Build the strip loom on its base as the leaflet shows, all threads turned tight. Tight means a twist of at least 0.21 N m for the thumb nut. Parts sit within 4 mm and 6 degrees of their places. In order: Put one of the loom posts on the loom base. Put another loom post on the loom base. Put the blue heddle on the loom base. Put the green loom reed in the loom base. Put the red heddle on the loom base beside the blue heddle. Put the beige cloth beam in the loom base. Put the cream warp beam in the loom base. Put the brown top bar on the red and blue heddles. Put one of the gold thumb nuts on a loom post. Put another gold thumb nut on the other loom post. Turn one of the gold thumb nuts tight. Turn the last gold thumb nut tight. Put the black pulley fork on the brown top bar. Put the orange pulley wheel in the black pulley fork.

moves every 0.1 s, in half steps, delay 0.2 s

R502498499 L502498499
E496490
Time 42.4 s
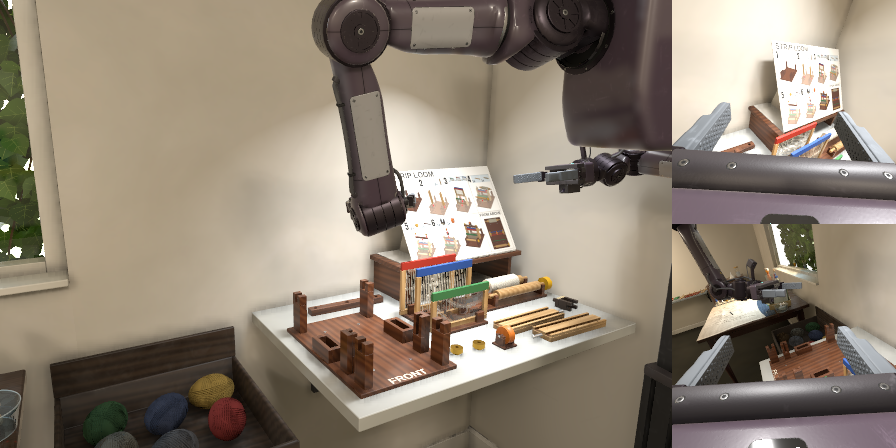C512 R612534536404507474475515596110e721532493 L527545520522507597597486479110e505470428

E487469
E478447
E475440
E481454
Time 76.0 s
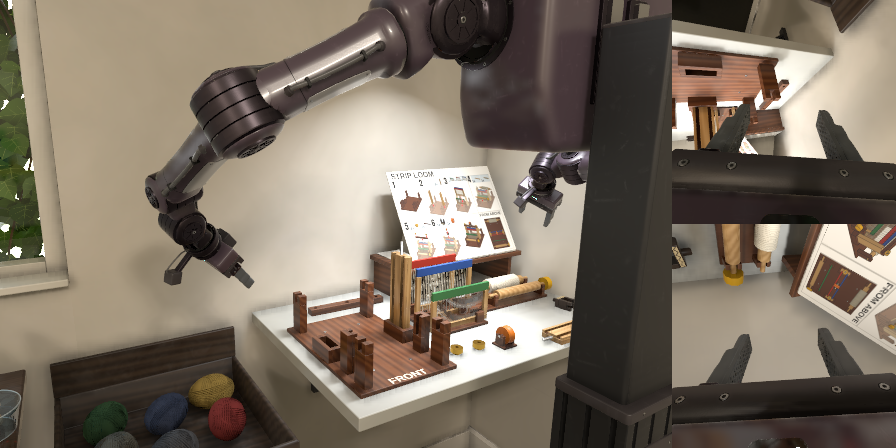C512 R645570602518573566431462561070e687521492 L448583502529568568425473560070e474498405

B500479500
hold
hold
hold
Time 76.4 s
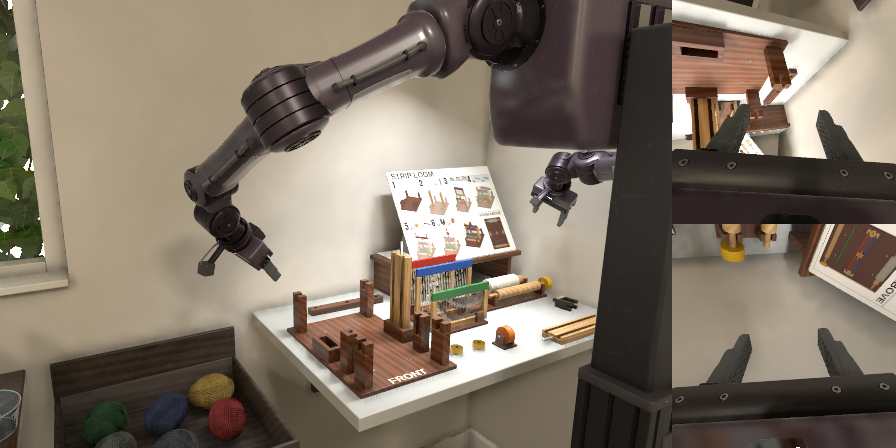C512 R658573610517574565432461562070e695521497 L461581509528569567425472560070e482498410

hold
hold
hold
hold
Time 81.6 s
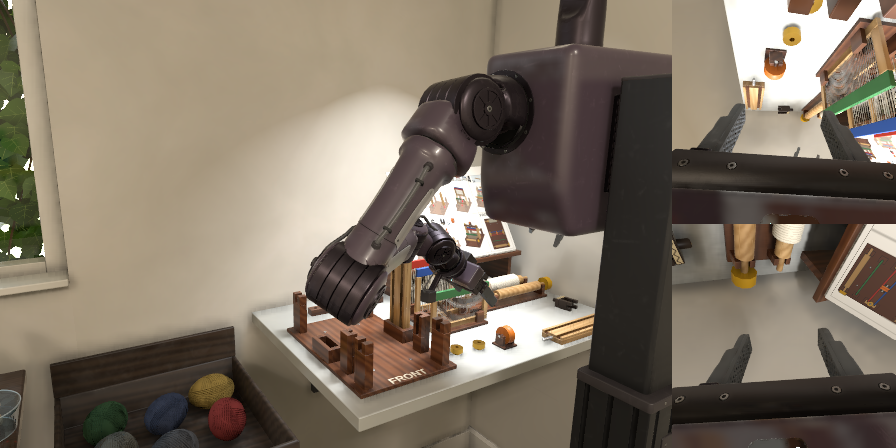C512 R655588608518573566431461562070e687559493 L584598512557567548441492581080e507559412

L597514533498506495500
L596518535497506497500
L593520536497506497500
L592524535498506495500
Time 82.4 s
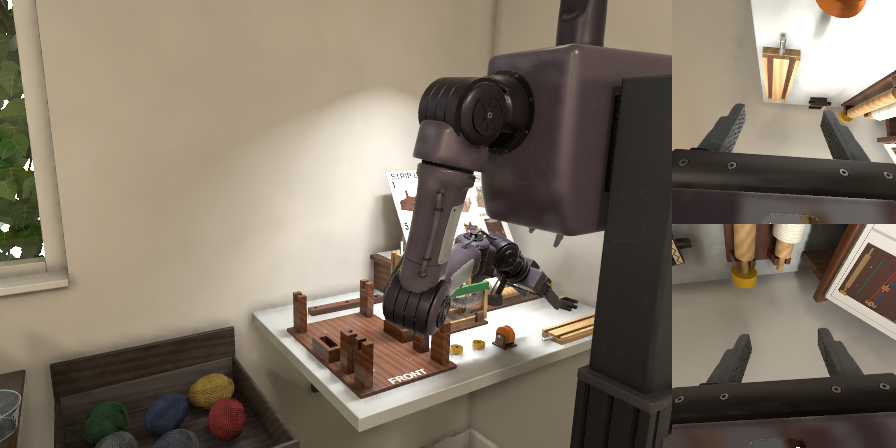C512 R655588608517573566431461562070e687559493 L629610530565565539449498586080e535572438

L531542514499502497500
L515532506
L506520502
hold
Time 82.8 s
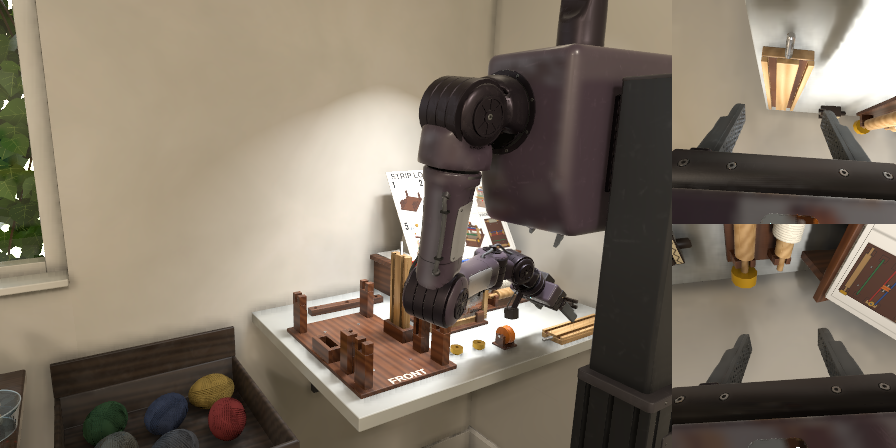C512 R655588608517573566431461562070e687559493 L635618533566564538451500587080e542572445

hold
L499500497
hold
hold
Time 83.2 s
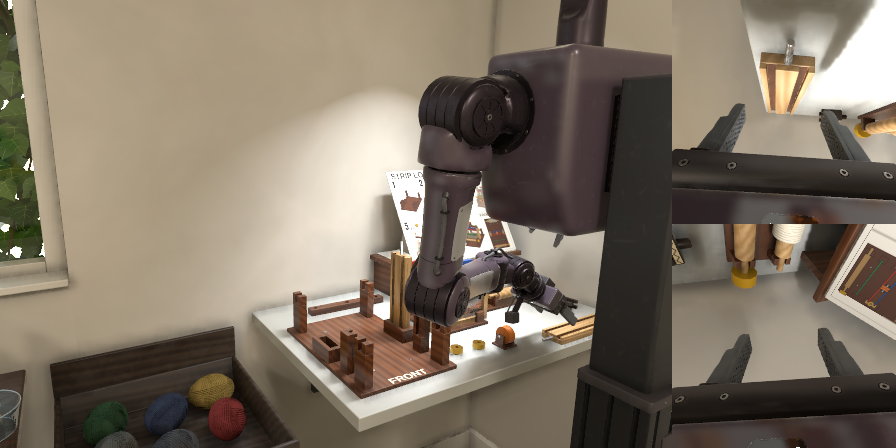C512 R655588608518573566431461562070e687559493 L635619533567564538450500587080e542572445

hold
hold
R497496497 L497500497
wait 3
L506518502
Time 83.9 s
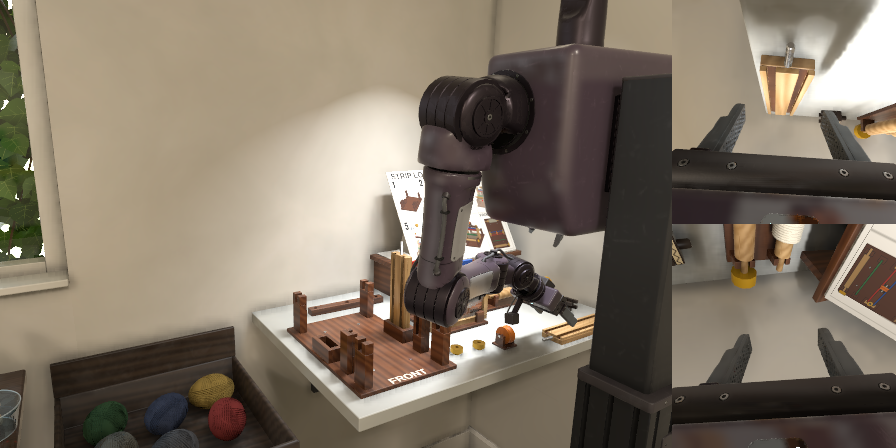C512 R654587608518573566431461562070e687559493 L635619533567564538450500587080e542572445

L513538506
L517544507
L516542509
L513534506
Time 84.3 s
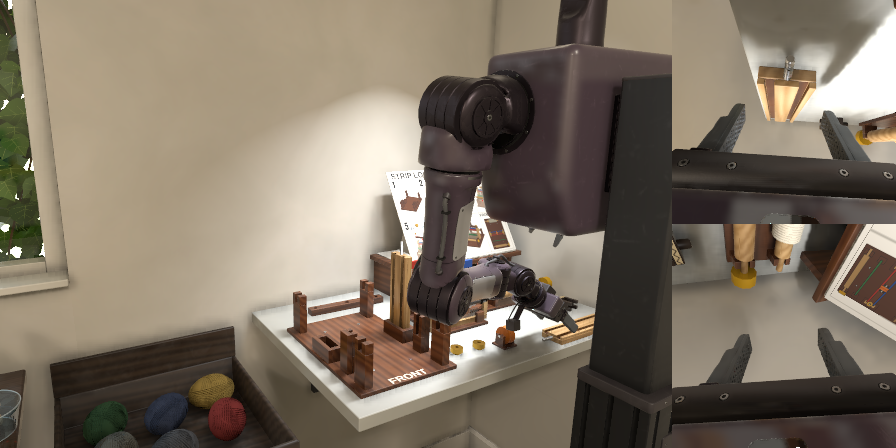C512 R654587608518573566431461562070e687559493 L638627535567564538450500587080e544572447

L509522504
L504510500
L501502498
hold
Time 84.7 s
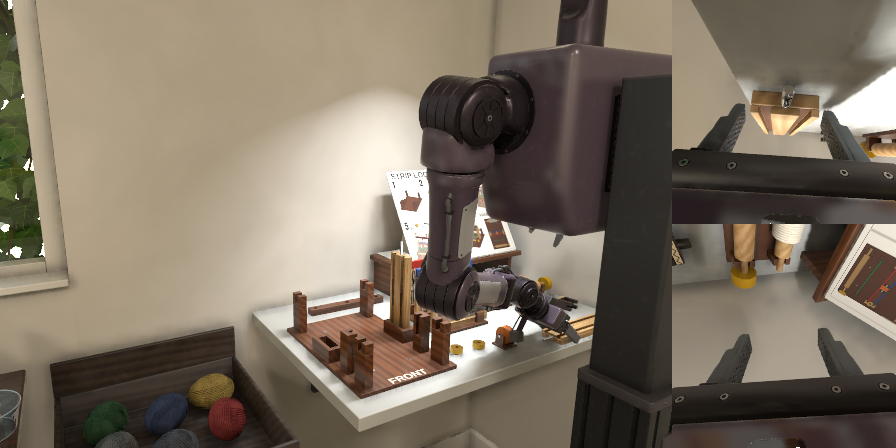C512 R654587608517573566431461562070e687559493 L640632536567564538450500587080e547571450

hold
L499498497500500500460
L499498497500500500460
L499498497500500500460
hold
L499498497502500501460
L499498497502500501460
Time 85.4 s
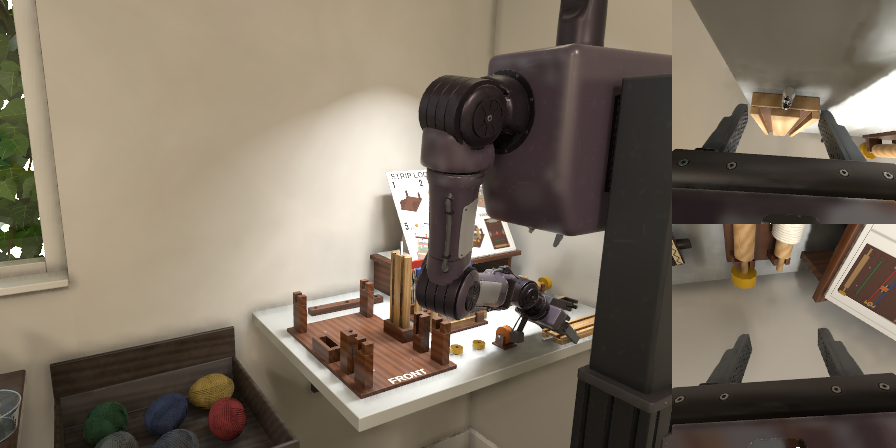C512 R654587608518573566431461562070e687559493 L640632536567564538450500587060e547571450

L499496497500500500490
L499476497501500498490
L499450497501500498490
L497426497
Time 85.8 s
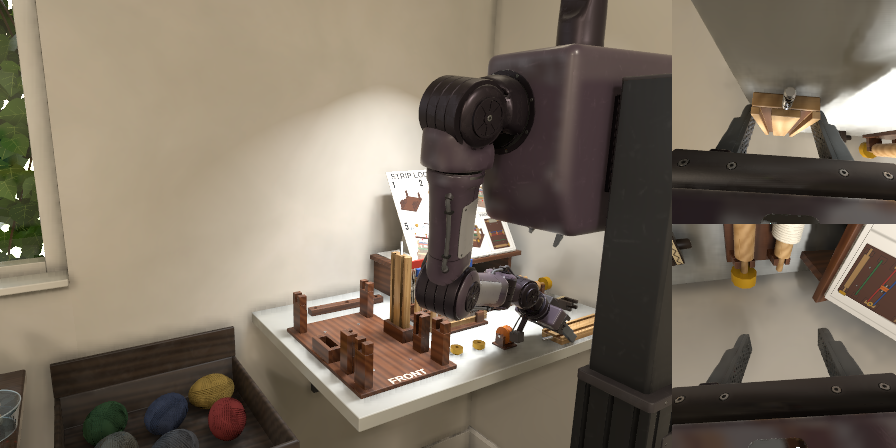C512 R654587608517573566431461562070e687559493 L640629536566564538450500587058e547572449

L492410492
L484400487
L474396480
L464400473
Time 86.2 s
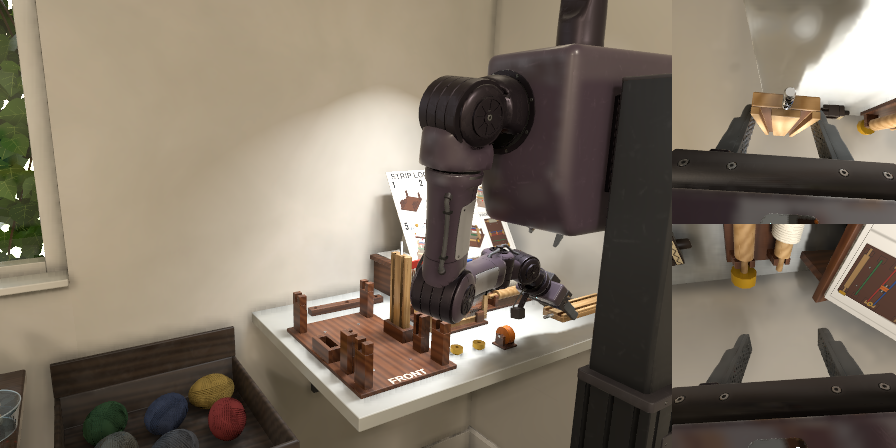C512 R654587608517573566431461562070e687559493 L637609534566564538450500587058e544572446

L455404468
L446410464
L438420458500500500500
L430428455497500503500
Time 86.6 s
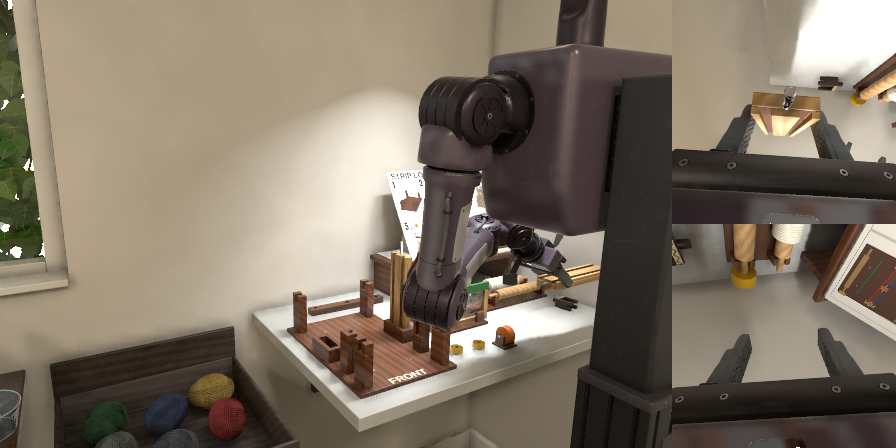C512 R654587608517573566431461562070e687559493 L626588527566564539450499587058e540573441

L427436457495500507500e477496518
L436454466493500510500e458488547
L448472473493500512500e444480565
L456476476493502512500e407460584
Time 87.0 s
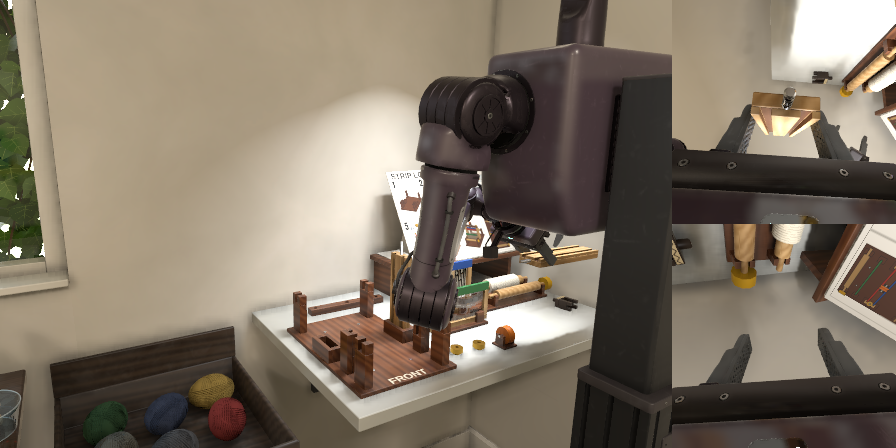C512 R654587608517573566431461562070e687559494 L613577519563569537450499586058e534571443

L454476476493502512500e377432597
L448478475490500513500e372402599
L442482473488500517500e385384590
L438480473488500519500e407376573
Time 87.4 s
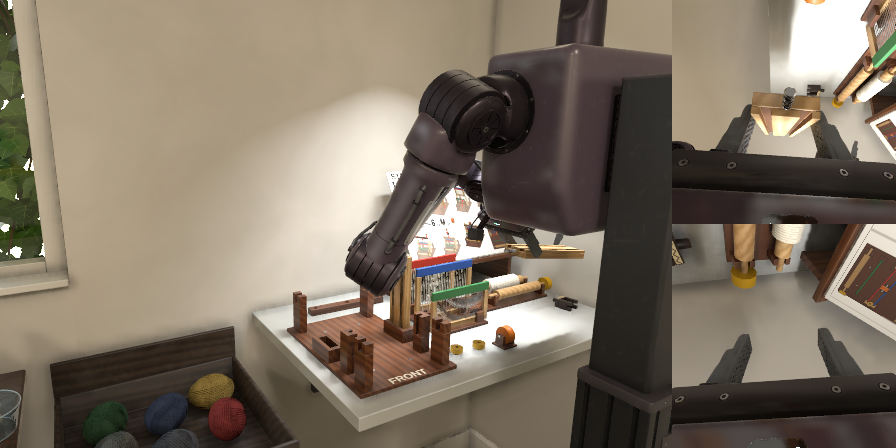C512 R654587608518573566431461562070e687559493 L601571514554578532450499587058e510557463

L431480472487500520500e421366557
L421480472484500526500e430354546
L409480474483500530500e442350529
L404482476480500531500e456356511
